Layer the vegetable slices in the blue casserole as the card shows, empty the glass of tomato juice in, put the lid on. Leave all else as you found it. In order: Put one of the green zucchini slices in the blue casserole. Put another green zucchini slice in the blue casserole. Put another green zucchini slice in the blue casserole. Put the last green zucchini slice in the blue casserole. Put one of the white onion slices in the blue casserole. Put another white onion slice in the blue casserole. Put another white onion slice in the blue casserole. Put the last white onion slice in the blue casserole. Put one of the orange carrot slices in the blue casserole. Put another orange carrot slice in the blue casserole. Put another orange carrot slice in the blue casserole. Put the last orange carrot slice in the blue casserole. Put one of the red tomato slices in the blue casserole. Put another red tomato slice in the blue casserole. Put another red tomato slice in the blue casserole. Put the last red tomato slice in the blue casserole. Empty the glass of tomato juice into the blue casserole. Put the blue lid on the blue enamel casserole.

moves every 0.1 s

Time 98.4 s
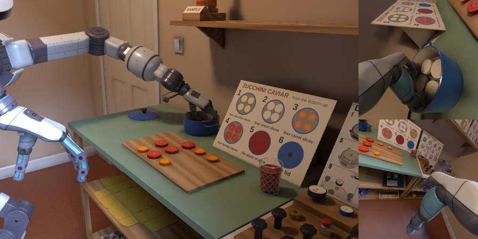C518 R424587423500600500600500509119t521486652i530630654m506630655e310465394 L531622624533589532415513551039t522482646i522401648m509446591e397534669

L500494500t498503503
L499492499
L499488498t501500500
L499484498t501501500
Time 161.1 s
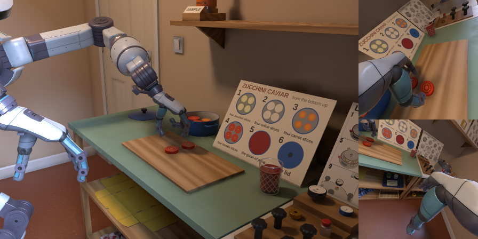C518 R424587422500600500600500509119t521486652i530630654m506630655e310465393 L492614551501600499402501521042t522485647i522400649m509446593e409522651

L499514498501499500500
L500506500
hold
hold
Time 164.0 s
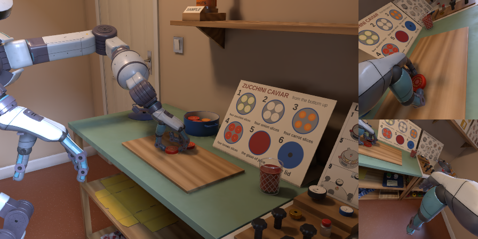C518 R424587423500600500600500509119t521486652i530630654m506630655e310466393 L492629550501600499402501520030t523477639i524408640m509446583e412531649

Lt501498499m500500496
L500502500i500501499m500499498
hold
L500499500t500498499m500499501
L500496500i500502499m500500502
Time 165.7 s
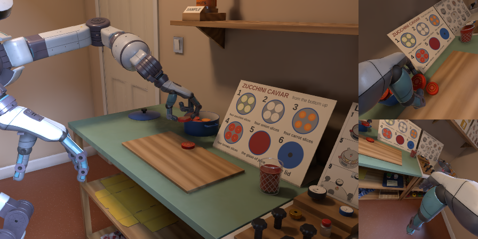C518 R424587423500600500600500509119t521486652i530630654m506630655e310465393 L505603570511599488402509484032t523478637i524406639m509445583e403522660

L525496541494483496500e492510513
L527498542494483495500e493509511
L527500542494483496500e495511509
L526502542494483496500e496510507
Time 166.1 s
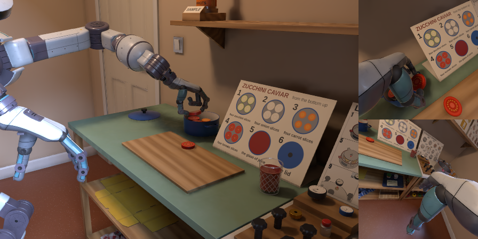C518 R424587423500600500600500509119t521486652i530630654m506630655e310466393 L517602587520596482409512459032t523478637i524406639m509445583e400526665

L526502542494483495500e496511505
L526503542494483495500e498510504
L525506540494483496500m500501501e501512501
L522510535494484496500e503513499
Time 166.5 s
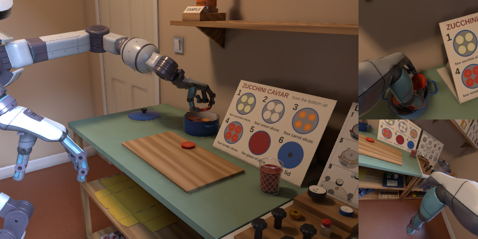C518 R424587423500600500600500509119t521486652i530630654m506630655e310465393 L528603605531593480423511437031t523478637i524406639m509445584e399531666

L515515524496488497500
L509517513498493498500
L504512504
L501506501500499499500
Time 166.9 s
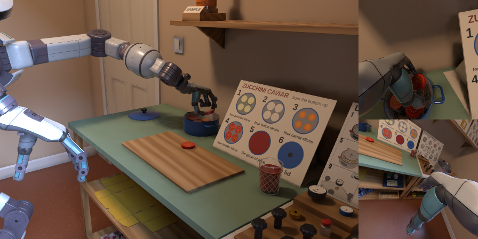C518 R424587423500600500600500509119t521486652i530630654m506630655e310465393 L532609610534592479429511430031t523478637i524406639m509446584e400536666

hold
hold
hold
hold
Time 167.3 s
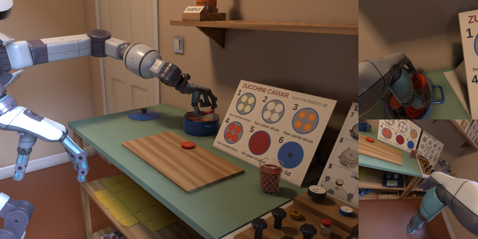C518 R424587423500600500600500509119t521486652i530630654m506630655e310465393 L532609610535591479429511430031t523478637i524406639m509446584e400536666

L500512501
L500522501e502508498
L501524500
L503516498
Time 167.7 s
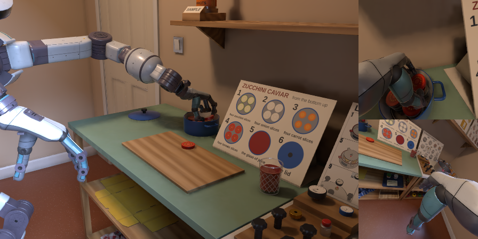C518 R424587423500600500600500509119t521486652i530630654m506630655e310465393 L532617610535591479429511430031t523478637i524406639m509446584e401539665

L501510499
hold
hold
L500499500
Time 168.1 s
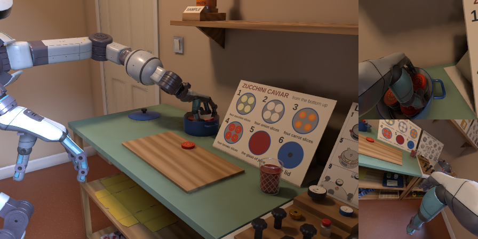C518 R424587423500600500600500509119t521486652i530630654m506630655e310465393 L532618610535591479429511430031t523478637i524406639m509446584e402540664

hold
hold
L500499500t500499501i500501501
L500498500t500501505i499498505m500500504
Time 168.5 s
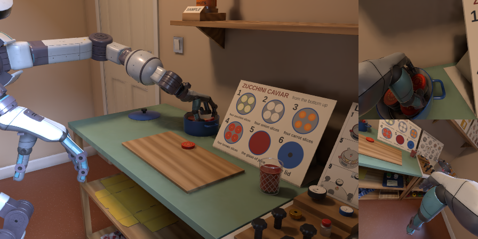C518 R424587423500600500600500509119t521486652i530630654m506630655e310465393 L532618610535591479429511430032t523478638i524406640m509446584e402540664

L500496500t499505509i499497507m500500507
L500495500t498505508i498494508m500500507
L500494500t497504505m500500505
L499493501t497502501
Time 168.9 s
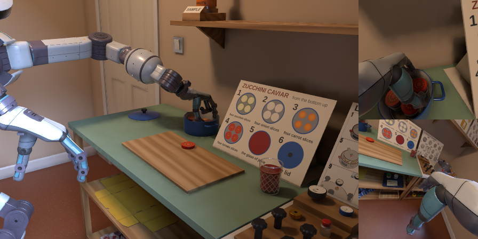C518 R424587423500600500600500509119t521486652i530630654m506630655e310465393 L532616610535591479429511430040t521483647i521399649m509446593e402539665

L499488501t499501500
L498484501501500500500t501500500e498491502
L497479496502501501500t501501501e499486500
L494477489502504502500e500485499
